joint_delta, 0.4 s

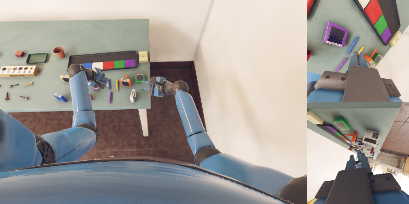R joints -22 13 78 50 -56 83, 551 127 136, 29 80 -52, -88 2 -47, 21. L joints 26 17 77 24 -77 18, 590 369 79, 44 -23 -87, 61 -63 47, 9. Torso joints 762. Camera 93 9 867, 45 7 -89, 15 -99 0

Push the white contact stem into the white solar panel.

L456475550564433689492
